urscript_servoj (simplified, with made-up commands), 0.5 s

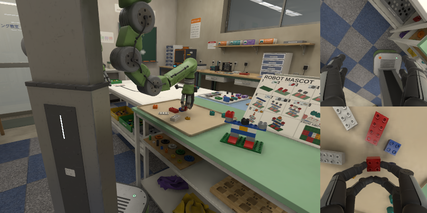R joints 34 -21 54 78 123 145 101, 382 -397 51, 0 1 -100, 98 -21 0, 25, tips 19 -20 146, 18 21 146, -18 5 140, -18 -6 140. L joints 6 -47 96 68 69 -159 153, 397 230 156, 0 0 -100, 0 -100 0, 126, tips 18 74 147, 18 -74 147, -18 -74 147, -18 74 147. Torso joints 656. Base. Camera -630 -495 369, 92 25 -30, 27 -96 1
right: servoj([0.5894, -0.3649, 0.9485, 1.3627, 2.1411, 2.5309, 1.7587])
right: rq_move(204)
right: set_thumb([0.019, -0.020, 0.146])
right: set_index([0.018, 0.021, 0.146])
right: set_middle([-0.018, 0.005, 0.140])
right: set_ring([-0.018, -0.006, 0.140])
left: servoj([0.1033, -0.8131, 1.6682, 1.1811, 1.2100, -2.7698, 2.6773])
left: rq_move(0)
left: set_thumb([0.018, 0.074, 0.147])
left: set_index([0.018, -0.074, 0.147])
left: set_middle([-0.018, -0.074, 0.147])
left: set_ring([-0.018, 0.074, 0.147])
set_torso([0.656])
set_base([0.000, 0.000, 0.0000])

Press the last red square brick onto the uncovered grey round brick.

right: servoj([0.8813, -0.4786, 1.3269, 1.1771, 1.9568, 2.7435, 1.3165])
right: rq_move(234)
right: set_thumb([0.019, 0.002, 0.136])
right: set_index([0.018, -0.012, 0.130])
right: set_middle([-0.018, -0.010, 0.133])
right: set_ring([-0.018, 0.008, 0.133])
left: servoj([0.1032, -0.8111, 1.6676, 1.1795, 1.2098, -2.7696, 2.6772])
set_base([0.000, 0.000, 0.0001])
